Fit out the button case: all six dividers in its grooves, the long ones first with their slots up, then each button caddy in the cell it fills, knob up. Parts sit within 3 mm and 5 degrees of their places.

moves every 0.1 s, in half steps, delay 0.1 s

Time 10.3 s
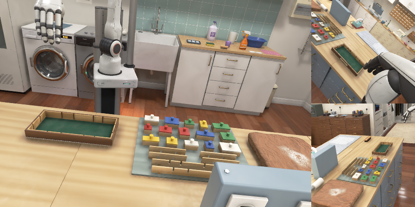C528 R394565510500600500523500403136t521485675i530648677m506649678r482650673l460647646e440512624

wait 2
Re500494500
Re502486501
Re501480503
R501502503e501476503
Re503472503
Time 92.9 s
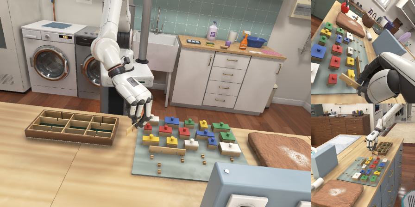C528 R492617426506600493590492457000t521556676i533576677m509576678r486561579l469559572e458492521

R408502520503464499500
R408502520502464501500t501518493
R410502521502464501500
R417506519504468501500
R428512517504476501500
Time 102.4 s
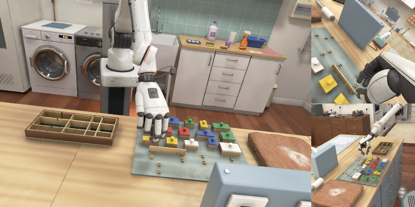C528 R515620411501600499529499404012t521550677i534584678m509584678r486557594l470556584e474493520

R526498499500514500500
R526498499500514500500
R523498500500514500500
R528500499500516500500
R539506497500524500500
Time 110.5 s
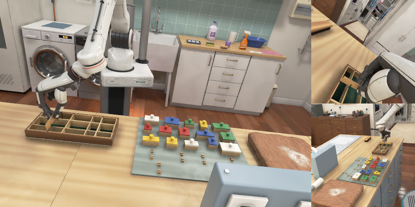C528 R412624434489599505401489508000t521557676i534575678m509577678r486560579l469559572e457497512

R506502500503492499500i497490496m499489494
R508502501501492498500
R504502501500496500500
R497500501500502500500
R494502500498506499500
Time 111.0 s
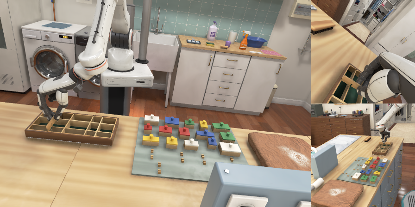C528 R413625434489599506401489504000t521557676i534576678m509577677r486560579l469559572e458497512

R493502502496504501500
R499504504493500502500
R502504505491502501500
R507502505494508500500
R505502504496508499500
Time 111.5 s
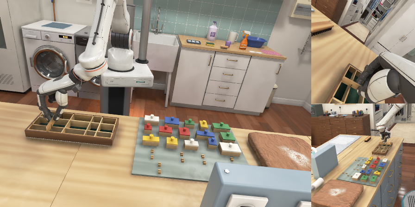C528 R412626434489599501401489508000t521557676i534575678m509577677r486560579l469559572e458497512

R499504504498502495500
R494502504498496493500
hold
hold
hold
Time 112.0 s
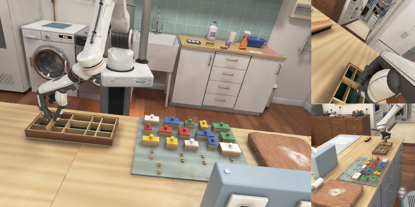C528 R412627434493600499401493509000t521557676i534576678m509577677r486560579l469559572e457496513

hold
R499502502
R499506502
R499510502
R499510502
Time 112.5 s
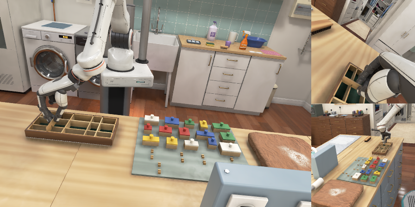C528 R412628434493600499401493509000t521557676i534575678m509577677r486560579l469559572e457497512

R499508502
R499508502
R499508504
R499510504
R499510502
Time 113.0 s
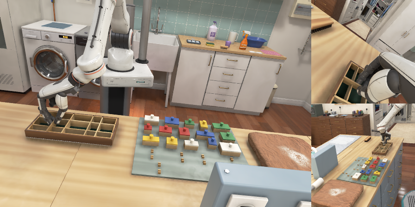C528 R412631434493600499401493509000t521557676i534575678m509577677r486560579l469559572e457498511

R499510502
R499508502t502521492
R499508502
hold
R499498502
hold
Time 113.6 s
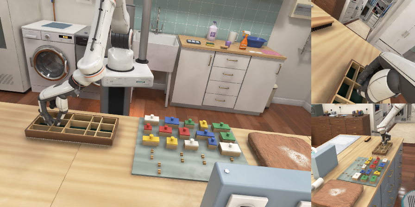C528 R412633434493600499401493509000t521556676i534576678m509577677r486560579l469559572e457499510

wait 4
Rt501513496i499494498m499493497
Rt500502500i500499500m500499500
Rt500499500i500501500m500501500
Rt500499500i500502500m500502500
Rt500499499m500502499
Rt500498500i500503500m500503500
Rt501493500i500508500m500507500r500499502l501498503
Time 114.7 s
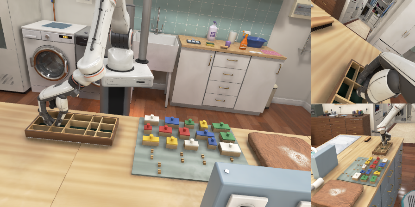C528 R412633434493600499401493509005t520553677i534579678m509581677r486560579l469559572e457499510

Rt501493500m500505501r500499505l500498505
Rt501495500r500496507l501496506
Rr500498508l501498507
R499490502r500500506l500500505
R499470502r500500506l500501504
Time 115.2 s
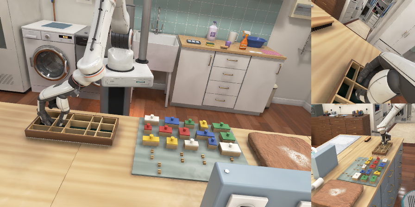C528 R412631434493600499401493509017t521547677i534585678m509585678r486558590l469556581e457499510

R507450505r500500503l500500503
R527440507499498497500r500500503
R554448511r500500502
R579468515501498496500l501500501
R596488517501496496500
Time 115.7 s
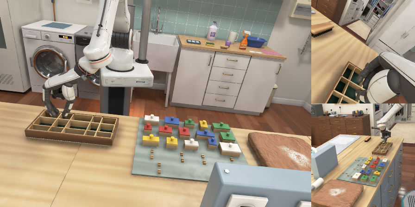C528 R423620436494600498400494507017t521547677i534585678m509585678r486557594l469556584e461493519

R604498518501496496500
R604500518501496496500
R604500518502496494500
R601500519500496494500
R600500518500496494500
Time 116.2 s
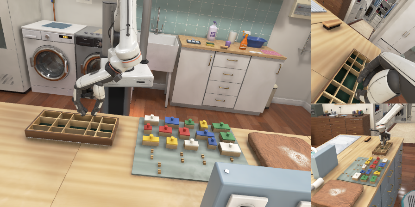C528 R454619441497600498400497503017t521547677i534585678m509585678r486557594l470556585e470491524

R596502517502496494500
R584502515502498494500
R570502512502498494500
R555504511502498494500
R540506508
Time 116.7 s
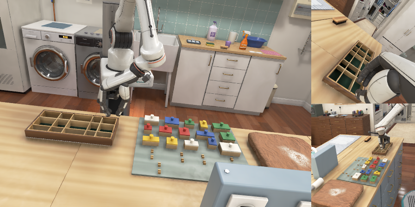C528 R473620445499600499400499501017t521547677i534585678m509585678r486557594l470556585e477491524

R518504504
hold
hold
hold
hold
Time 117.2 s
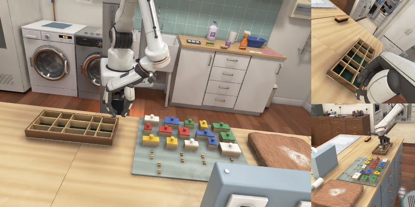C528 R476621445500600499400500501017t521547677i534585678m509585678r486557594l470556585e477492524

hold
B502505500
B505517500
B508531500
B512542500
B514551500
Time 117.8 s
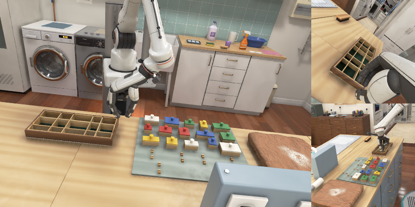C528 R485621445501600499400501501017t521547677i534585678m509585678r486557594l470556585e490492524

B516556501
B516558501
B516555500
B514550500
B511541500
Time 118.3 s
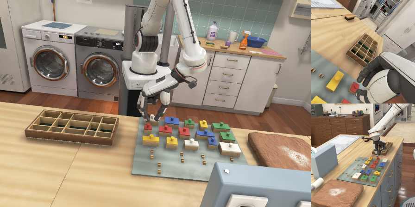C528 R517621443500600499400500501017t521547677i534585678m509585678r486557594l470556585e521492522

B508529500
B505515500
hold
hold
hold
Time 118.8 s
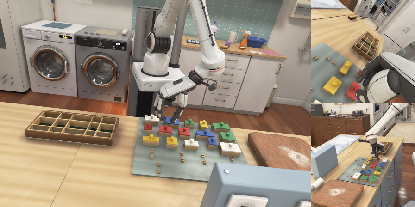C528 R528621443500600499400500501017t521547677i534585678m509585678r486557594l470556585e529492522

hold
hold
hold
hold
R499508502
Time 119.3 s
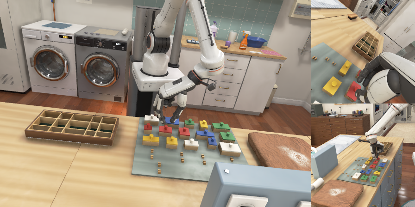C528 R528621443500600499400500501017t521547677i534585678m509585678r486557594l470556585e529492522

R501518503
R501528503
R499530502
R499528502
R499522502
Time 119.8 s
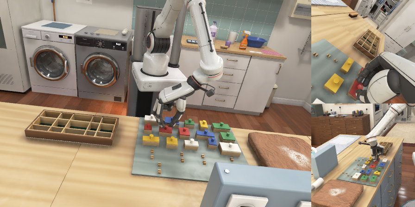C528 R528628443500600500400500501017t521547677i534585678m509585678r486557594l470556585e531494518

R499510502
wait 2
R497500501
Rt500503500i500496500m500497500
Rt500505500i500494500m500495500
Rt500505500i500494500m500495500
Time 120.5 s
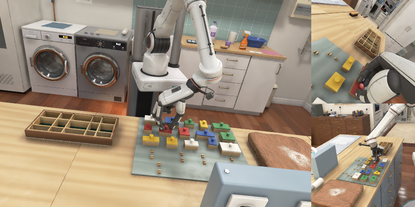C528 R528629443500600499400500501014t521548677i534584679m509584678r486557594l470556585e531495517

Rt500505500i499493500m500494500
Rt500500499i499493500m500499500
Rt500503499i499497499m500498499
Rt501511497i499495497m500496497r500500497l500500498
Rt502518495i499494497m500493497r500500496l501500496
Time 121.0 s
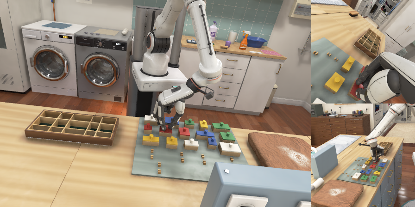C528 R528629443500600499400500501007t521550677i534578679m509579678r486557594l470556585e531495517

R499498502r500500496
R499484502t501517494i498493497m499492496r500500496l501501496
R497466501i498492497r500500496l501501496
R491444501r500500496
R478434503r500501496l500501497
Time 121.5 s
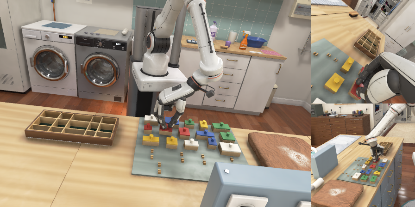C528 R528623443500600499400500501004t522553676i534578678m509579678r486557587l471557578e530492521

R449444505r499501496l500501497
R419464507
R404482508500498500500r499501496l500501497
R400494507
R400498507499498502500
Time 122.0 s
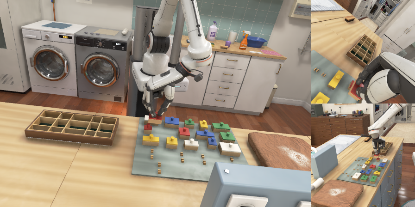C528 R507614444502600499400502500004t522553676i534578678m509579678r486558581l469558573e520487530

R397500508499498502500r500502498l500501499
R399498509
R399500509499498502500
R404500506
R411500506
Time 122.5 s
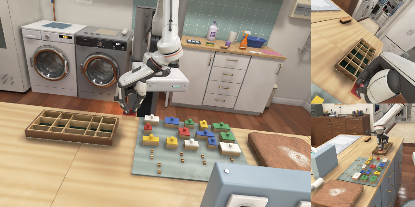C528 R480614445502600500400502497004t522553676i534578678m509579678r486560580l469559572e512486533

R423506507497500503500
R440514506
R463522504
R482524502
R495516502499500502500
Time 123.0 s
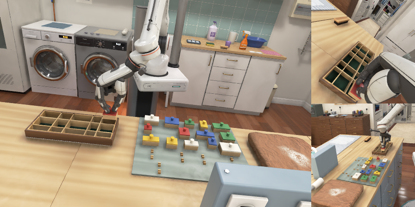C528 R466618446502600499400502497004t522553676i534578678m509579678r486560580l469559572e508487530

R499506502
hold
hold
R502500501499498502500
R504506501500496506500
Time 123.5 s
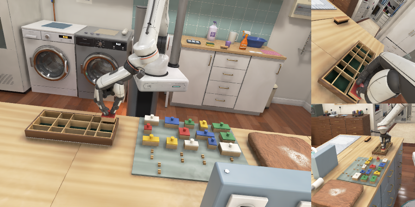C528 R466620446501600498400501497004t522553676i534578678m509579678r486560580l469559572e508487530

R504508501500496506500
R502510501
R499510502
R499510502
R499508502
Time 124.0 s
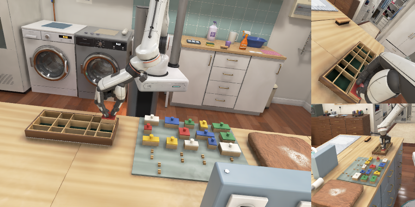C528 R466622446498600498400498495004t522553676i534578678m509579678r486560580l469559572e509488528

R501508503
R501508503
R499508502
R499508502
R499510502
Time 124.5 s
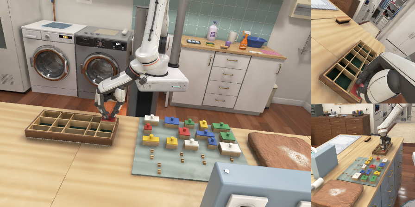C528 R466625446498600498400498495004t522553676i534578678m509579678r486560580l469559572e509488526

R502510501
R502508501
R499508502
R499508502
R499508502
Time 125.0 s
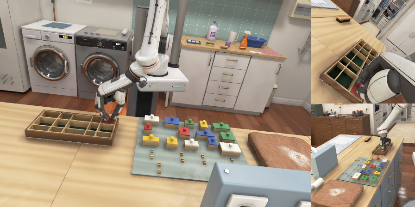C528 R466628446498600498400498495004t522553676i534578678m509579678r486560580l469559572e508489524

R499508502i497491497r499502499
R499508502
hold
R501498503
hold
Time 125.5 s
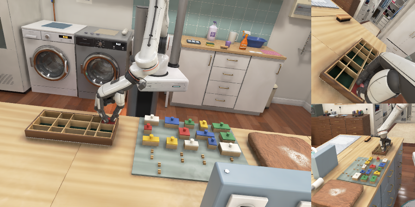C528 R466629446498600498400498495004t521553676i533577678m508579678r485561579l469560572e508490523

hold
hold
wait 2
Rt500509497i499495498m500495498
Rt500502500i500499500m500499500
Rt500499500i500501500m500501500
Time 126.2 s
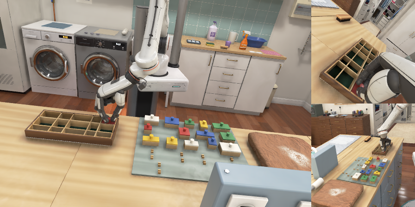C528 R466629446498600498400498495005t521552676i534578678m508580678r485561579l469560572e508490523

Rt500499500i500502500m500502500
Rt500498499i500502499m500502499
Rt500498500i500502500m500502500
Rt500496500i499504500m500504500
hold
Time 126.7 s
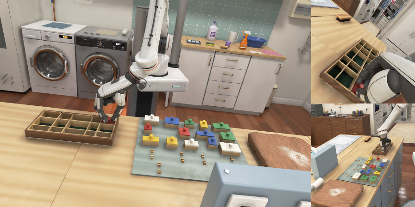C528 R466629446498600498400498495011t521550676i534581678m508583678r485561579l469560572e508490523

Rm500502500
hold
R502490501r501500500l499500500
R504470501
R517454500i501501500r501499502l500499502
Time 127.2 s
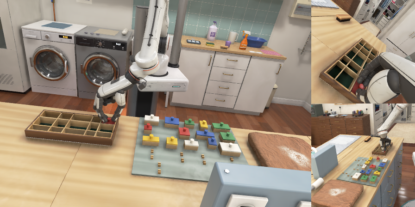C528 R466626446498600498400498495016t521547676i533584678m508585678r486561579l468559572e509489525

R549456498t501500500i501502500l501497506
R582470497r500497508l501498505
R601486496r499498506l502498507
R606496495501502498500r500496506l501500504
R610500496r500497505l500501504
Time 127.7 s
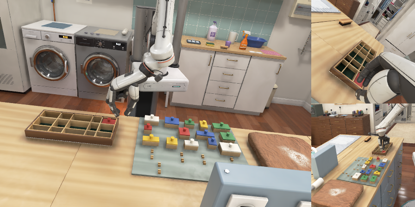C528 R488619445497600498400497496017t522547676i534586678m508585678r486558587l469556580e516487529

R608502496t500500501r500498504l500500502
R610502496501502496500r500500503l501500502
R610502495r500501502
R610500495r500501502l501499501
R608500496501500496500l500499501
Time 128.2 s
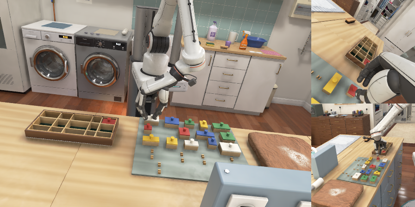C528 R518620444498600498400498497017t522547677i534586678m508585678r486556592l470557583e526489526

R610500496501502496500r500501502l500499501
R610500495
R608502496
R608500496501500496500
R608500494501502496500
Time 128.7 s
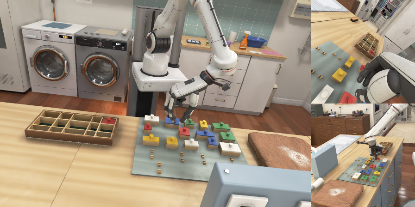C528 R548619443498600498400498498017t522547677i534586678m508585678r486557594l470556584e538495520

R608500494
R608502496
R608500496499502496500
R606500495
R599500495
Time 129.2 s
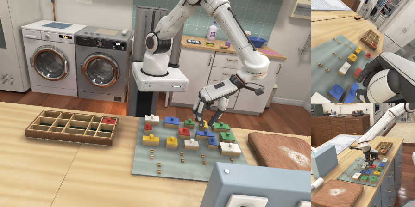C528 R578619442499600499400499501017t522547677i534586678m508585678r486557594l470556584e553505515

R589502495
R573506496
R554512498
R535514498
R515508499
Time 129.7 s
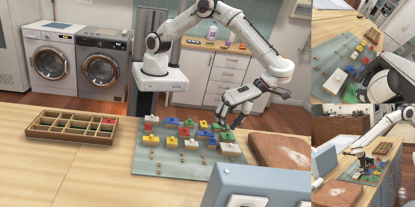C528 R597622441499600499400499500017t522547677i534586678m508585678r486557594l470556584e563515512

hold
hold
hold
R498498499500502500500
hold
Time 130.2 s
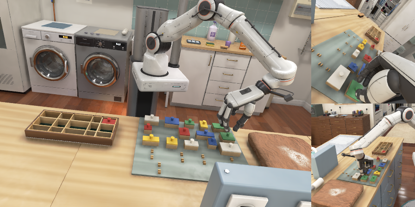C528 R597622441500600499400500500017t522547677i534586678m508585678r486557594l470556584e563515512

R499504502
R498512506
R497520503
R497526501
R497524501
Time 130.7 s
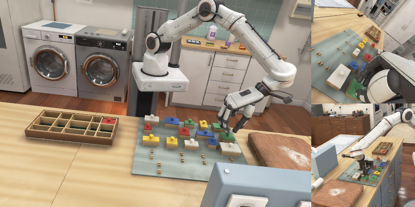C528 R598627441500600499400500501017t522547677i534586678m508585678r486557594l470556584e564517511

R497518501
R497508501
hold
R497500503
hold
Rt500503500i500497500m500499500
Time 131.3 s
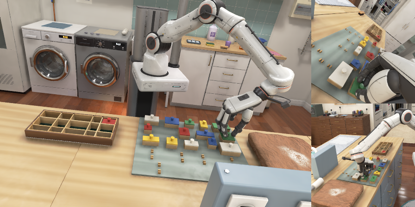C528 R598629441500600499400500501017t522548677i534586678m508585678r486557594l470556584e565518511

Rt499506500i500494500m500495500
hold
R497500501t500507500i500494500m500495500
Rt500507499i500499499m500501499
Rt500504499i499497499m500498499
